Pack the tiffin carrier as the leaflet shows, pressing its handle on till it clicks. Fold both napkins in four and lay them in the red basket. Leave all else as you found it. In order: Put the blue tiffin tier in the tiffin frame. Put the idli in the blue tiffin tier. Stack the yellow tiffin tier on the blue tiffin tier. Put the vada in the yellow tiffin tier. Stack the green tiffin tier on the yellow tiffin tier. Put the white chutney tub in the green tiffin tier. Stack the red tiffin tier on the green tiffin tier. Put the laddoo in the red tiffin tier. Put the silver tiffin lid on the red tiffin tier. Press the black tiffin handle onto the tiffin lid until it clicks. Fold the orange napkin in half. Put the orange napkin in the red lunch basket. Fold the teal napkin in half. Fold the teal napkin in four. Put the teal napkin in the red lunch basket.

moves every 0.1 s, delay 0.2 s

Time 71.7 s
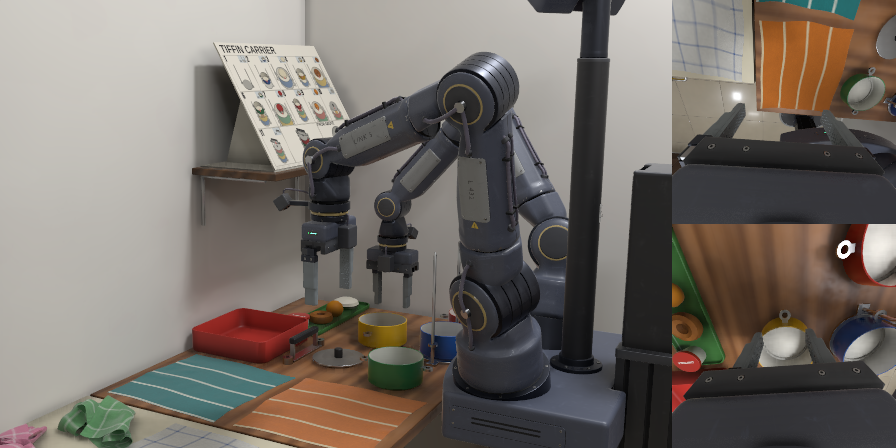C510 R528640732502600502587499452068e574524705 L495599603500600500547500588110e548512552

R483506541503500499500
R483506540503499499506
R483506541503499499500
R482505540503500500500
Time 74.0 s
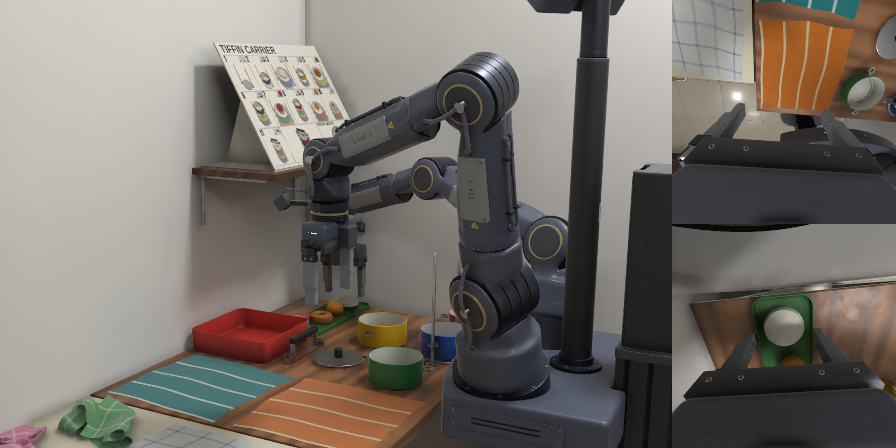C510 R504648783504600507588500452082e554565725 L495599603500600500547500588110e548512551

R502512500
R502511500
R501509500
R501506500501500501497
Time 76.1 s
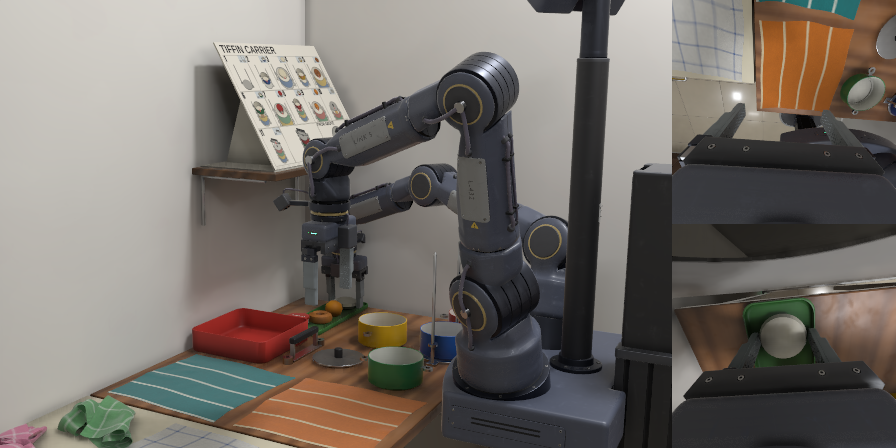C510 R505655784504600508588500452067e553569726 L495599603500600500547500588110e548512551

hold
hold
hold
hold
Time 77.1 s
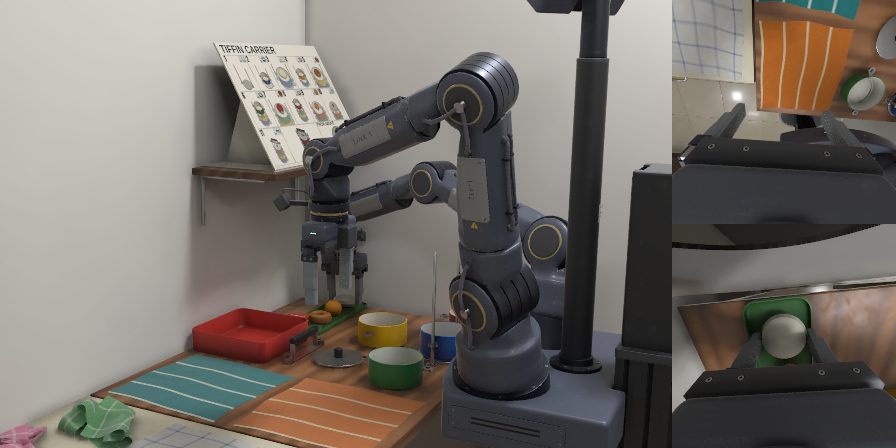C510 R504650783504600508588501452065e554564725 L495599603500600500547500588110e548512551

R512488470498505501500
R514493467498505502500e513468490
R514495466498505502500e514471491
R514495466498505501500
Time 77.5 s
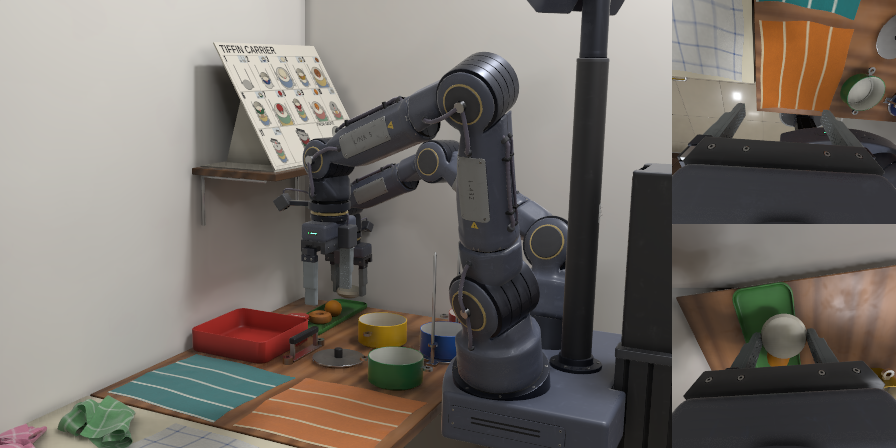C510 R508644773503600506585500447065e558550720 L495599603500600500547500588110e548512551

R513496467497505501500
R513496467497505501500
R513496466498505501500
R513495465498505501500
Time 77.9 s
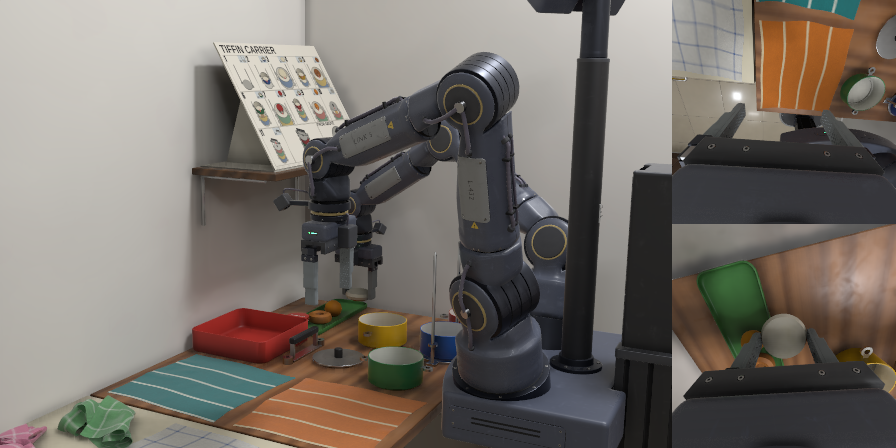C510 R513643759501600502581500441065e563539716 L495599603500600500547500588110e548512551

R512495466499505501500
R512495467499506501500
R511496467500506500500
R511496467500506500500
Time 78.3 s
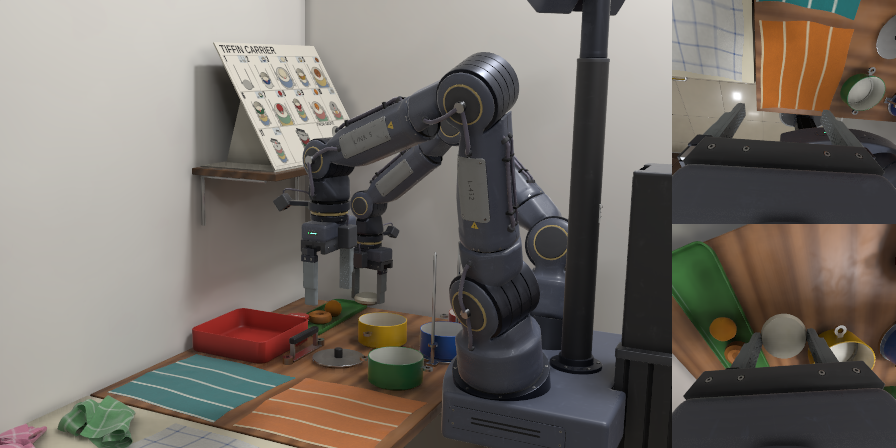C510 R518642745500600501576501435065e568531710 L495599603500600500547500588110e548512551

R511495466500506500500
R511495466499506500500
R511496465499506499500
R512496466500506500500
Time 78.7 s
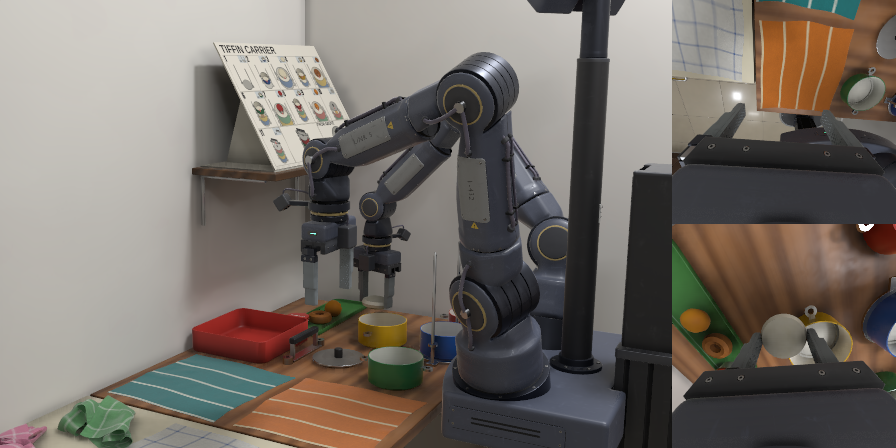C510 R523640732500600501570501429065e571525703 L495599603500600500547500588110e548512552

R514496467500506500500
R516496469500506500500
R519497471500505500500
R523497472500503500500
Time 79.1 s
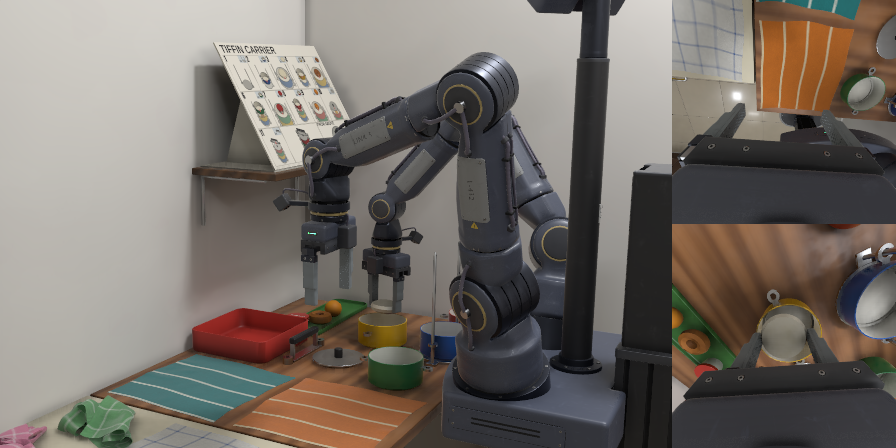C510 R527639718500600500564500423065e574520696 L495599603500600500547500588110e548512552

R526497476500502500500
R529498479
R531499481499502499500
R531500483499502499500
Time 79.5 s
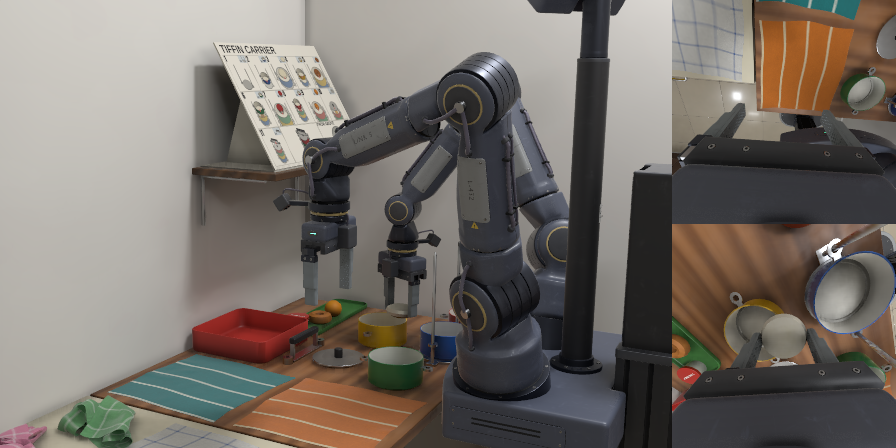C510 R537638707500600501560501420065e581515691 L495599603500600500547500588110e548512552

R531500483500505500500
R529500484500508500500
R526500486500510500500
R520501489500509500500
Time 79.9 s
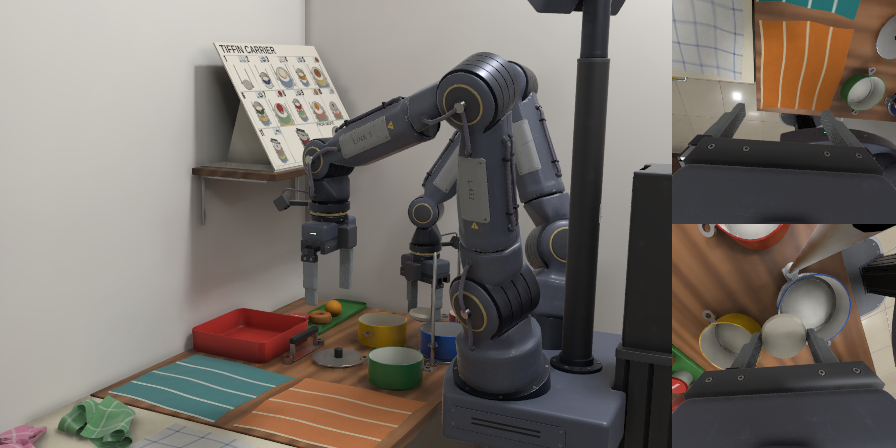C510 R549638700500600500556500417065e589512688 L495599603500600500547500588110e548512552

R514500492500507500500
R509500495500504499500
R505500498
hold
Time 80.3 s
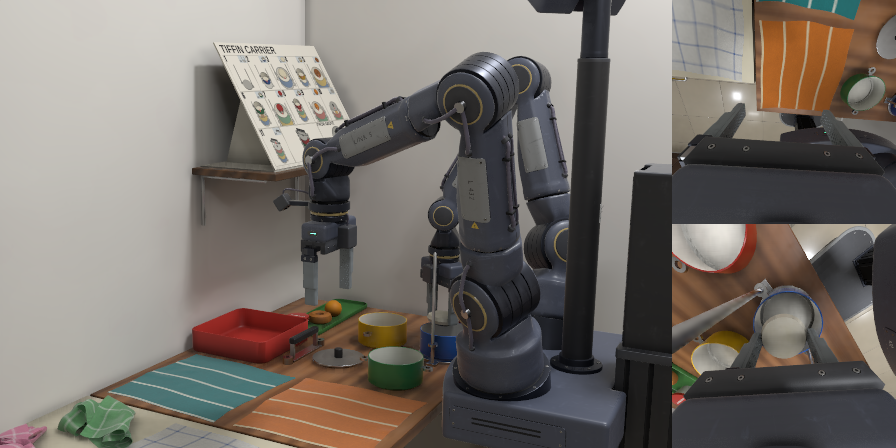C510 R556638696500600500546500411065e593511687 L495599603500600500547500588110e547512552

R501499500
hold
hold
R501501500
R501504500500500501500
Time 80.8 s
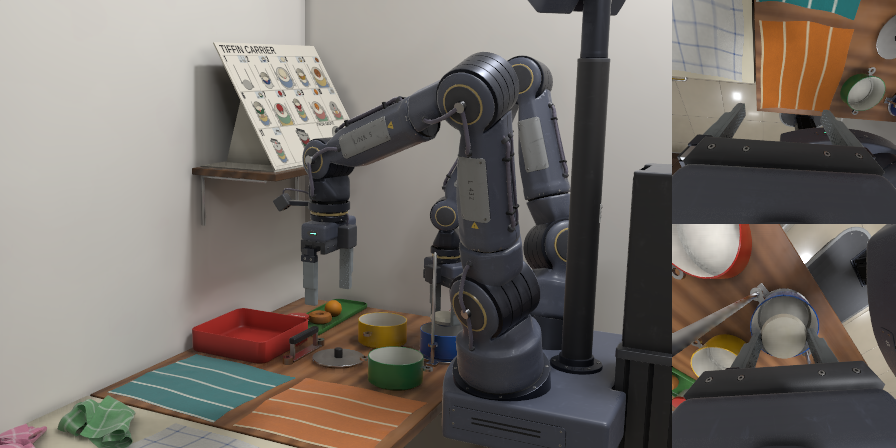C510 R557638696501600500546500411065e593511687 L495599603500600500547500588110e548512552

R501507499
R501510499
R501512499
R502514500
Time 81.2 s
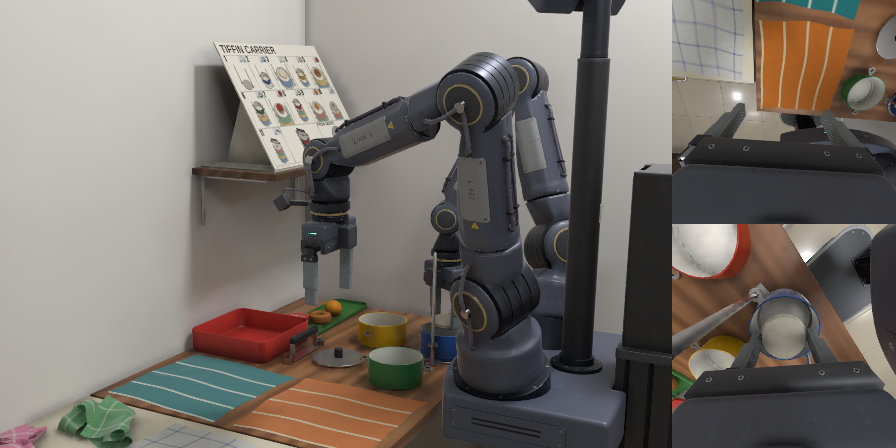C510 R557641696500600500546500411065e589511687 L495599603500600500547500588110e548512552

R501515500
R501514500
R501513500
R501510500
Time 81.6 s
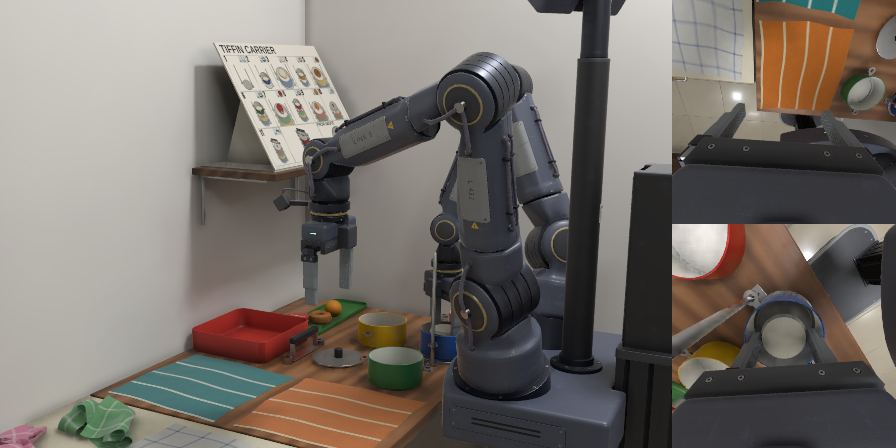C510 R557647696500600500546500411065e581514688 L495599603500600500547500588110e548512552

R501507499
R501504499
R501502500500500501500
hold
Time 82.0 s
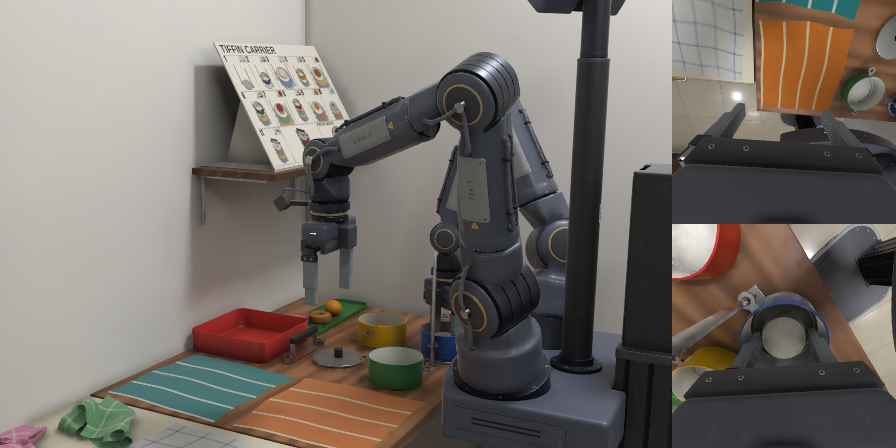C510 R557651696500600500546500411065e576516689 L495599603500600500547500588110e548512552

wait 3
R501500500
R501501500
R501502499
R501503499
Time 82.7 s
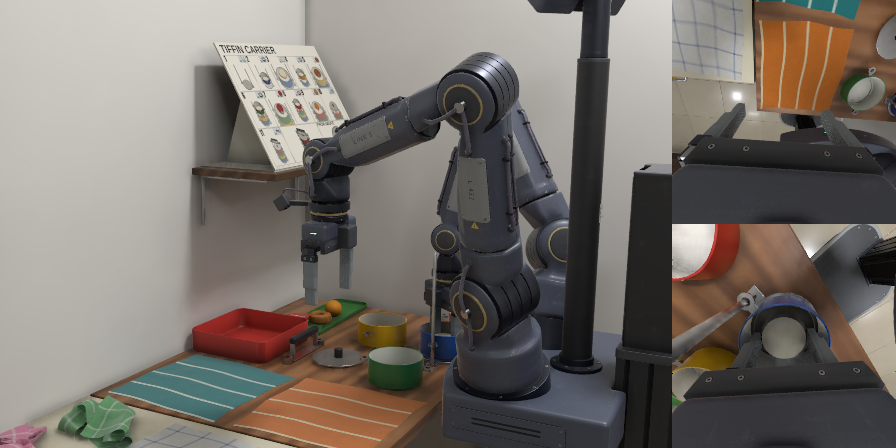C510 R557651696499600500546500411065e576517690 L495599603500600500547500588110e548512552

R501503500
R501503500
R500502500500500499500
R501502500
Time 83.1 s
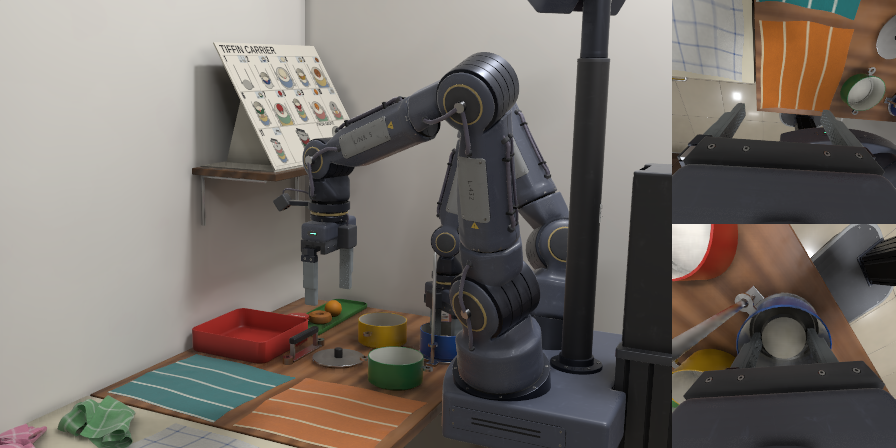C510 R558652696499600500546500411065e574518691 L495599603500600500547500588110e548512552

R501502500
R501503500
hold
R501499500
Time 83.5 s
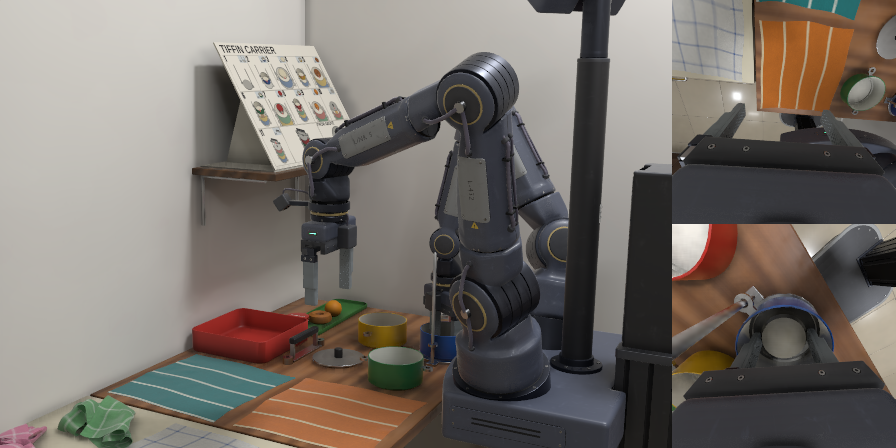C510 R557653696500600500546500411065e573518691 L495599603500600500547500588110e548512552

hold
hold
hold
hold
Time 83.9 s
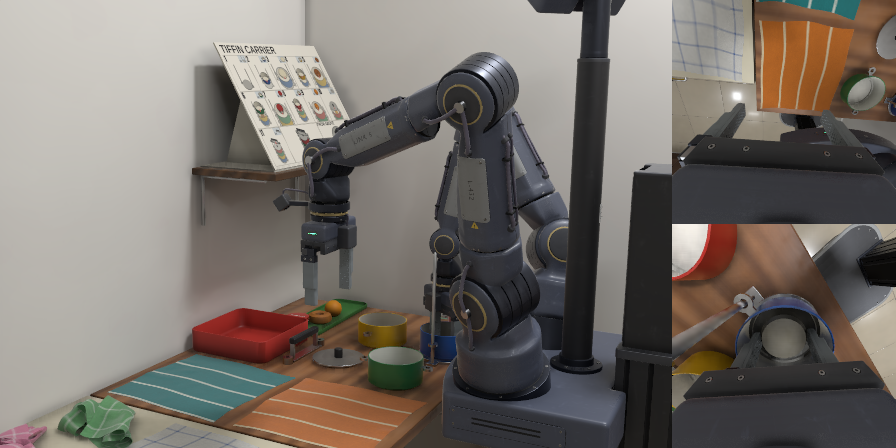C510 R558654696500600500546500411065e573518691 L495599603500600500547500588110e548512552

hold
R501500499500500500506
hold
hold
R500499500
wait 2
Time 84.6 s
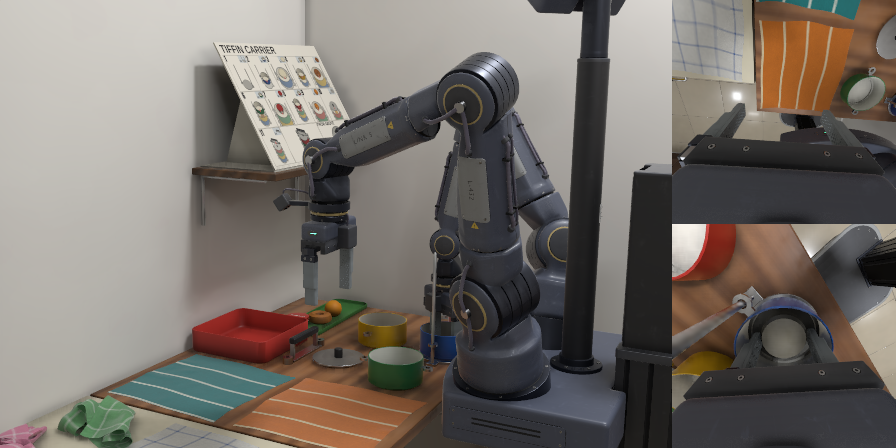C510 R558654696500600500546500411071e573518690 L495599603500600500547500588110e548512552

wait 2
R501495500
R501490500
R501482500
R501477500500499501500
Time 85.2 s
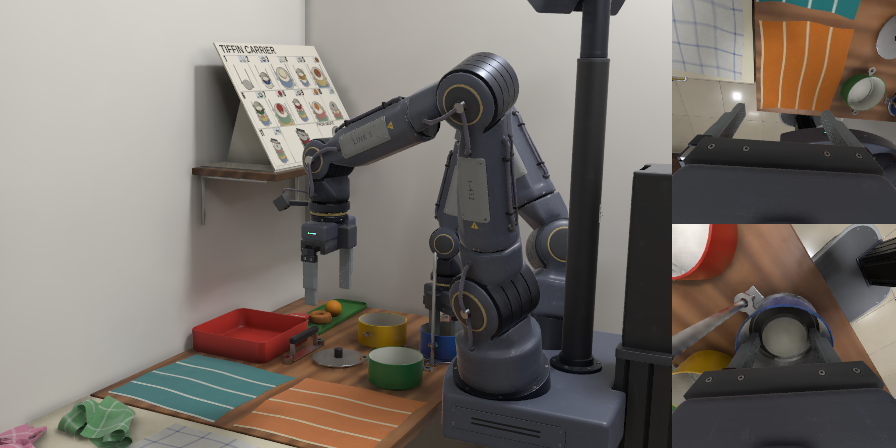C510 R557652696500600500546500411071e575517690 L495599603500600500547500588110e548512552

R500471501500498501500
R497470502500497500493
R487477507500494500500
R478486513500492500488
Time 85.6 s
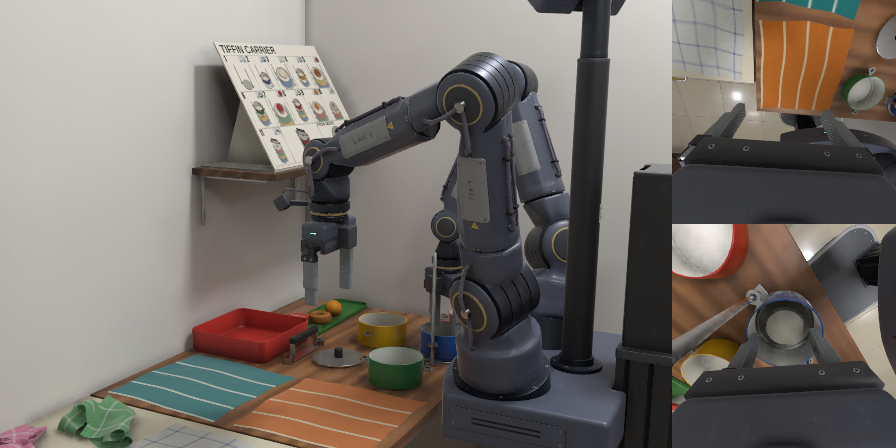C510 R557641697499600500548500412071e589511687 L495599603500600500547500588110e548512552

R472494516500491500500
R470497517500491500482
R470499517500492500500
R470499518500493500493
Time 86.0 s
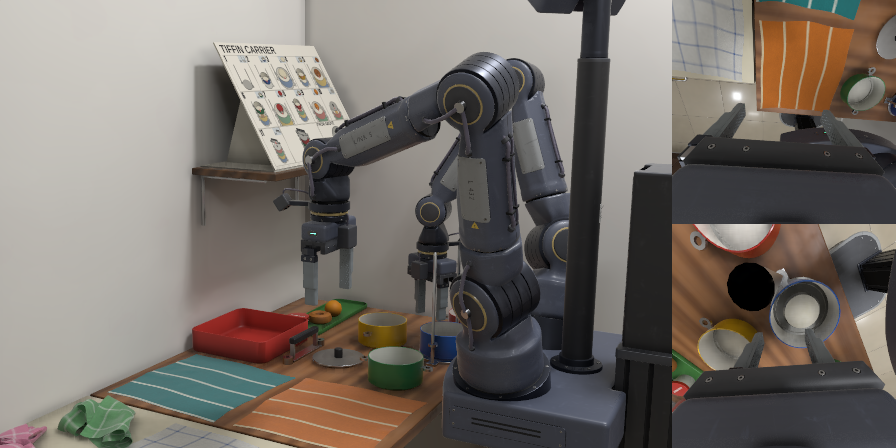C510 R546637702500600500558500419051e587513689 L495599603500600500547500588110e548512552

R471500518500494500500
R471500519501494500494
R472500519501493501500
R472500519500491501495
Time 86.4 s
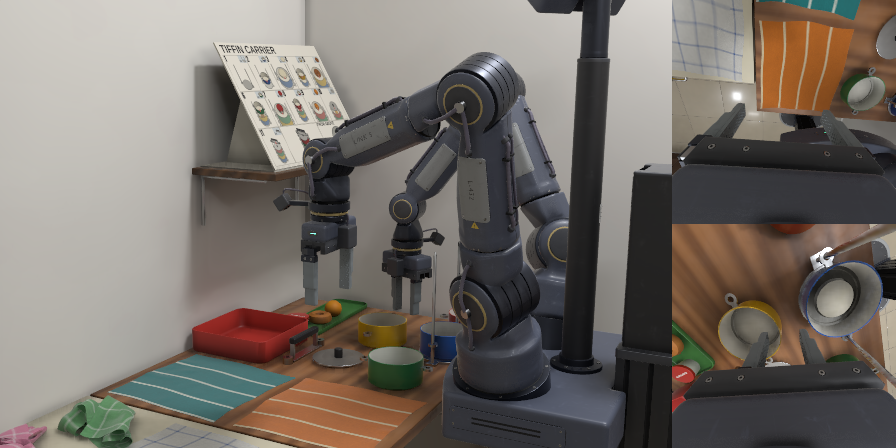C510 R534637710500600500565500424038e578516692 L495599603500600500547500588110e548512552

R473500520500489500500
R473500520500488500494
R473501521500487501500
R476505519500488501500
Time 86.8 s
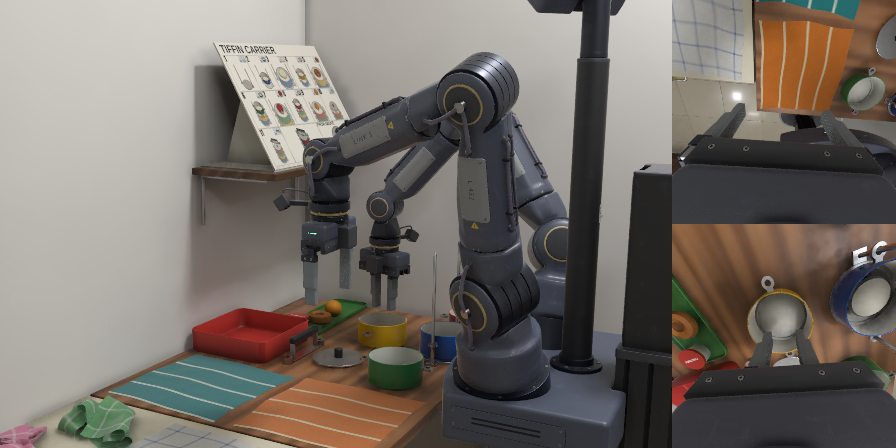C510 R522637718500600500576500435027e571521696 L495599603500600500547500588110e548512551

R483514514500491500500
R489523509500495500500
R495525504
R499522502
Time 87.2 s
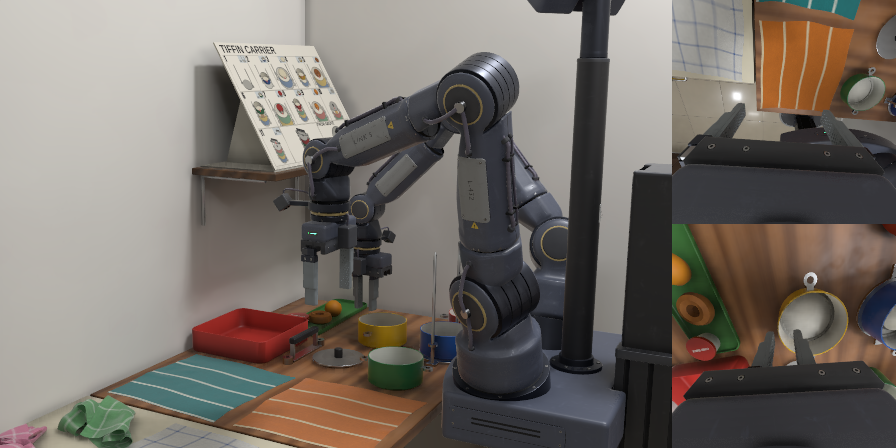C510 R514643725500600499584499445027e563528701 L495599603500600500547500588110e548512551

R501517500e493509506
R501511499e496506505
R501505499
hold
